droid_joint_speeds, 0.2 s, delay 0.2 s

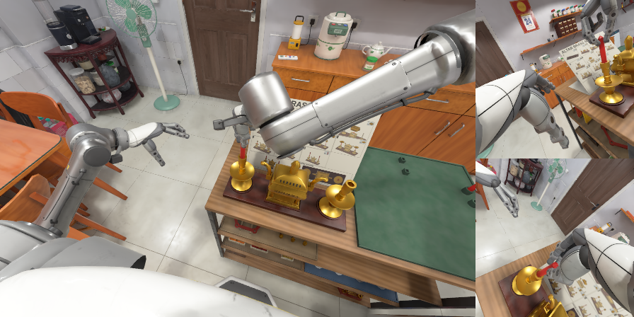R joints 109 30 -102 126 51 -62 105, 502 129 259, 2 -2 -100, 87 50 0, 7, tips 16 37 134, 26 59 135, 7 62 135, -11 46 61. L joints -13 40 19 138 68 -64 3, 469 362 177, 25 -38 -89, -88 30 -38, 104, tips 9 10 133, 25 -112 135, 6 -113 135, -11 -113 131. Torso joints 798. Base. Camera 127 26 651, 60 19 -78, 30 -95 0

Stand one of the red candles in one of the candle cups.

[-0.05, -0.03, -0.02, -0.01, -0.06, -0.02, 0.02, 1.00, 0.000, 0.000, 0.000, 0.000, 0.000, 0.000, 0.000, 0.000, 0.000, 0.000, 0.000, 0.000, 0.00, 0.00, 0.00, 0.00, 0.00, 0.00, 0.00, 0.00, 0.000, 0.000, 0.000, 0.000, 0.000, 0.000, 0.000, 0.000, 0.000, 0.000, 0.000, 0.000, 0.000, 0.000, 0.000, 0.00]
